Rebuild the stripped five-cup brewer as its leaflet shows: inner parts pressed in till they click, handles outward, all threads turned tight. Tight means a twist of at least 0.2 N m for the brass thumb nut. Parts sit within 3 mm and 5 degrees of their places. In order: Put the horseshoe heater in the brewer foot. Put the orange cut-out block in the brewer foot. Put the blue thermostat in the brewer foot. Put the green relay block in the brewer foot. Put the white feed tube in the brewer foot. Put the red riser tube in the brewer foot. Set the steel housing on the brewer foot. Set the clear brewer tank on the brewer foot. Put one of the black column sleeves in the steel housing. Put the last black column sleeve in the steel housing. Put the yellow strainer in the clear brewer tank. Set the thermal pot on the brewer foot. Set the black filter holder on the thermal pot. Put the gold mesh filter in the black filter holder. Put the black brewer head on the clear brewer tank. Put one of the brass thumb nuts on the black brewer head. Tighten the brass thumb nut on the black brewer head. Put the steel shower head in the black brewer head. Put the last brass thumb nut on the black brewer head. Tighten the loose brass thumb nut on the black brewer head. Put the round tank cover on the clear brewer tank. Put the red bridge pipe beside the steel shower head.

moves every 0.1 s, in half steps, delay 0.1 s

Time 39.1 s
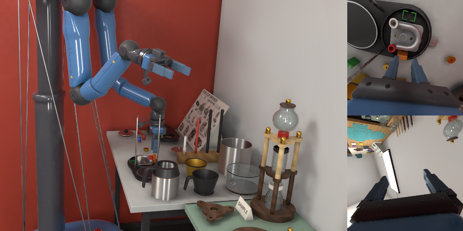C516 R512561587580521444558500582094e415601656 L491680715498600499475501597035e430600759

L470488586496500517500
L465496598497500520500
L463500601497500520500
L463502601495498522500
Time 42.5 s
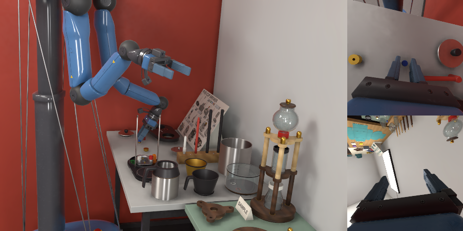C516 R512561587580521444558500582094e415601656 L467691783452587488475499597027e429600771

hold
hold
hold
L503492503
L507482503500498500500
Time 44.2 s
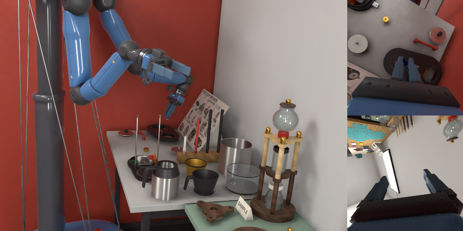C516 R512561587580521444558500582094e415601656 L505660803458586473445500584014e458590786

L539472521501490498500
L523482513500494500500
L511490506
hold
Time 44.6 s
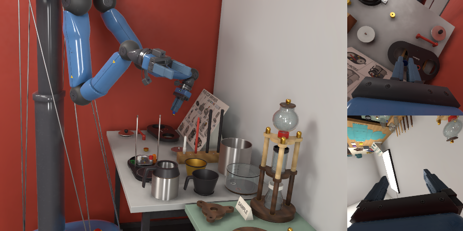C516 R512561587580521444558500582094e415601656 L513655808460587470440500580014e467584791

hold
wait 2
B500499500
B500495500
B501487500
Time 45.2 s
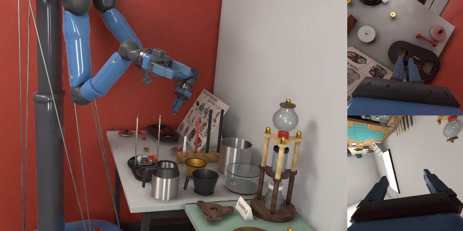C516 R512561587580521444558500582094e415601655 L513655807460587470440500580014e467583791

B502478500
B502469499
B502462499
B502455499
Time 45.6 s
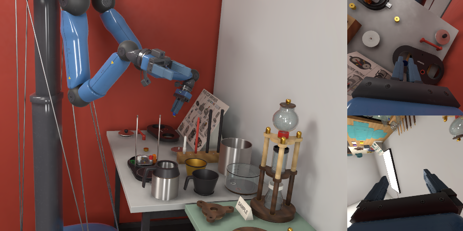C516 R511561577580521443558500582094e415601647 L513655797460586470440500580014e467583782

B503449499
B503445499
B503442500
B504440500
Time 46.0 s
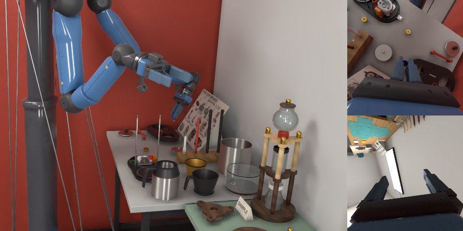C516 R510561552580521443558500581094e414601625 L512655773460587470440500580014e466583760

B504439499
B504439499
B503441499
B503444499
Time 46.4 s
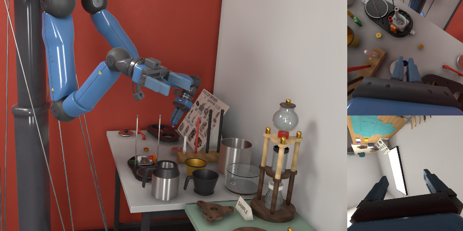C516 R509562528580521443558500581094e413601598 L512655749460587470440500580014e465583733

B503448499
B503454499
B502461500
B502469500
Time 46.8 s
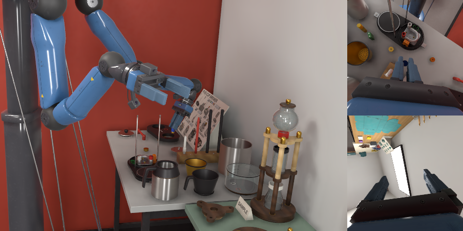C516 R508562504579521443558500581094e412601574 L511654725460587471440500580014e465583709

B501477500
B501485499
hold
hold
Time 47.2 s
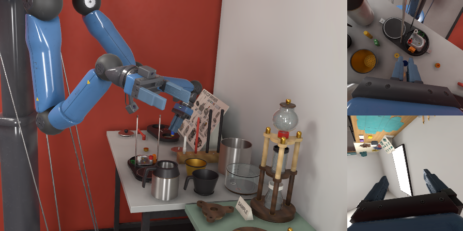C516 R507562492579521443558500581094e411601563 L511654713460587471441499580014e464583698

hold
hold
hold
hold
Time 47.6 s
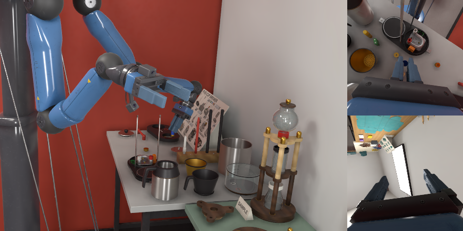C516 R507561494579521443558500581094e411601563 L511655715460587470440500580014e464583698

L491502492500496500500 B500500500
L479510494500494500500
L465522492500488500500
L450530488500482500500
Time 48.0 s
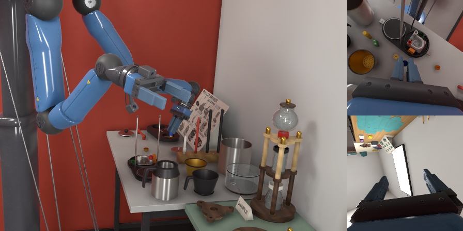C516 R507562493579521443559500581094e411601563 L509656713460587470439500579014e462585698

L436536484500478500500
L428540478500474500500
L426542477500472500500
L428542478502474501500
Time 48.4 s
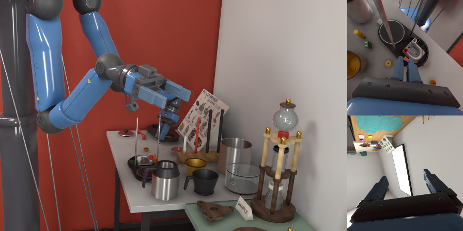C516 R507561494579521443558500581094e411601563 L493665709467587462424500566014e448593693

L435548482502478501500
L447552486500482500500
L463550491500486500500
L478544495500492500500
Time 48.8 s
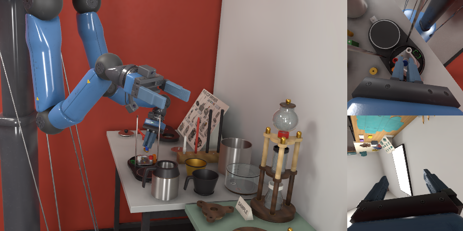C516 R507561494579521443558500581094e411601563 L480675706473587458415499553014e434598688

L491532498
L498520499
L500508500
hold
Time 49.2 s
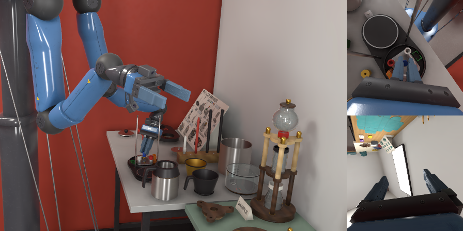C516 R507561494579521443558500581094e411601563 L478682705474587457414499551014e434598688

hold
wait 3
L499500502
hold
hold
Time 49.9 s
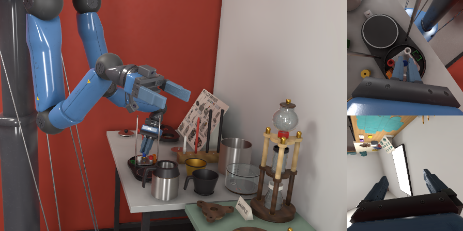C516 R507561494579521443558500581094e411601563 L478682705474587458414499551014e434598688

hold
L500502500500498500500
L502504501
L502510501
L502514501
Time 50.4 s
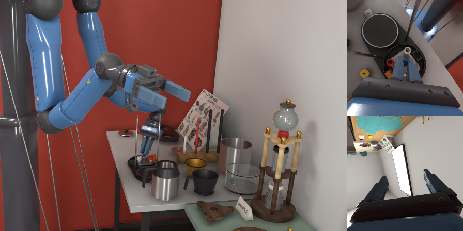C516 R507561494579521443558500581094e411601563 L478682705474587457413499550014e434598688

L502516501
L500516500
L500512500
L500508500
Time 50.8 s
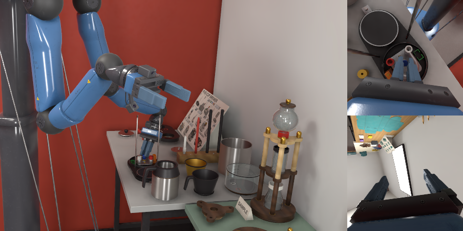C516 R507561494579521443558500581094e411601563 L479685706474587457413499550014e436597690

hold
hold
hold
L498512499
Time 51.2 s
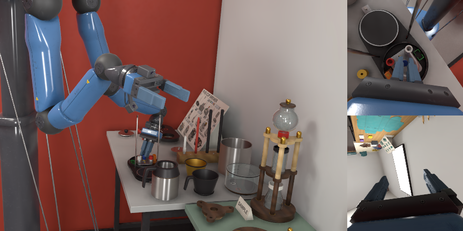C516 R507562493579521443558500581094e411601563 L479686706474587457413499550014e437597690

L498516499
L498522496
L497526495
L497530495
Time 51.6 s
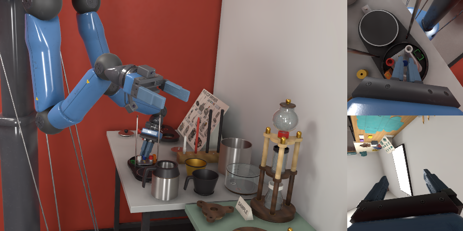C516 R506561493579521443558500581094e411601563 L479686706474586457414499550014e437597691

L495534493
hold
hold
hold
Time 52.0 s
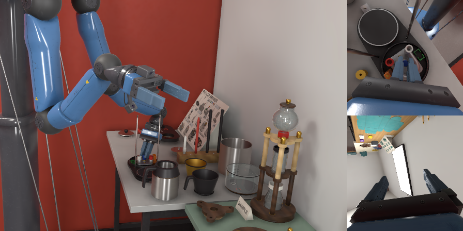C516 R506562493579521443558500581094e411601563 L479687706474586457414499550014e438597691

hold
L498512496
L500502500502500501510
L500498500500500500508
